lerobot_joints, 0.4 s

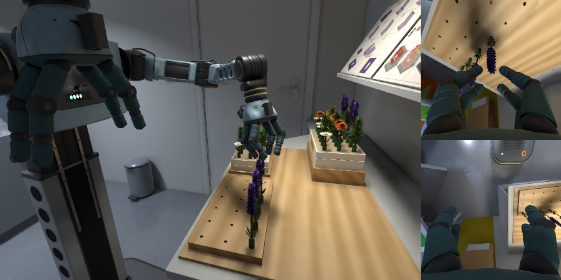R joints 138 55 -124 108 -64 90 135, 438 -252 346, 0 0 -100, 0 100 0, 112, tips 19 -66 131, 19 66 131, -19 66 131, -19 -66 131. L joints 76 34 -75 84 75 -78 -81, 583 117 194, 23 -19 -96, 64 77 0, 27, tips 18 21 131, 19 -21 131, -19 -20 131, -19 20 131. Torso joints 729. Base. Camera 685 -422 413, -41 85 -32, 91 42 -6
{"right_j1.pos": 137.8, "right_j2.pos": 54.8, "right_j3.pos": -123.9, "right_j4.pos": 107.6, "right_j5.pos": -63.7, "right_j6.pos": 89.5, "right_j7.pos": 134.6, "right_grip.pos": 100, "right_thumb_x.pos": 18.6, "right_thumb_y.pos": -65.9, "right_thumb_z.pos": 131.1, "right_index_x.pos": 18.6, "right_index_y.pos": 65.7, "right_index_z.pos": 131.2, "right_middle_x.pos": -18.6, "right_middle_y.pos": 65.7, "right_middle_z.pos": 131.2, "right_ring_x.pos": -18.6, "right_ring_y.pos": -65.7, "right_ring_z.pos": 131.2, "left_j1.pos": 75.8, "left_j2.pos": 34.1, "left_j3.pos": -75.5, "left_j4.pos": 84.4, "left_j5.pos": 74.9, "left_j6.pos": -78.0, "left_j7.pos": -81.1, "left_grip.pos": 24, "left_thumb_x.pos": 18.2, "left_thumb_y.pos": 21.4, "left_thumb_z.pos": 130.8, "left_index_x.pos": 18.6, "left_index_y.pos": -21.5, "left_index_z.pos": 130.7, "left_middle_x.pos": -18.6, "left_middle_y.pos": -20.5, "left_middle_z.pos": 130.9, "left_ring_x.pos": -18.6, "left_ring_y.pos": 19.8, "left_ring_z.pos": 131.0, "t1.pos": 729.0, "forward.pos": 0.0, "left.pos": 0.0, "turn_left.pos": 0.0}

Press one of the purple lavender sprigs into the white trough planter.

{"right_j1.pos": 137.8, "right_j2.pos": 54.8, "right_j3.pos": -123.9, "right_j4.pos": 107.6, "right_j5.pos": -63.7, "right_j6.pos": 89.5, "right_j7.pos": 134.7, "right_grip.pos": 100, "right_thumb_x.pos": 18.6, "right_thumb_y.pos": -65.8, "right_thumb_z.pos": 131.2, "right_index_x.pos": 18.6, "right_index_y.pos": 65.7, "right_index_z.pos": 131.2, "right_middle_x.pos": -18.6, "right_middle_y.pos": 65.7, "right_middle_z.pos": 131.2, "right_ring_x.pos": -18.6, "right_ring_y.pos": -65.7, "right_ring_z.pos": 131.2, "left_j1.pos": 74.6, "left_j2.pos": 34.0, "left_j3.pos": -76.0, "left_j4.pos": 84.3, "left_j5.pos": 73.9, "left_j6.pos": -76.7, "left_j7.pos": -81.0, "left_grip.pos": 23, "left_thumb_x.pos": 18.3, "left_thumb_y.pos": 21.1, "left_thumb_z.pos": 131.5, "left_index_x.pos": 18.6, "left_index_y.pos": -20.6, "left_index_z.pos": 131.6, "left_middle_x.pos": -18.6, "left_middle_y.pos": -20.7, "left_middle_z.pos": 131.6, "left_ring_x.pos": -18.6, "left_ring_y.pos": 20.9, "left_ring_z.pos": 131.5, "t1.pos": 729.0, "forward.pos": 0.0, "left.pos": -0.1, "turn_left.pos": 0.0}
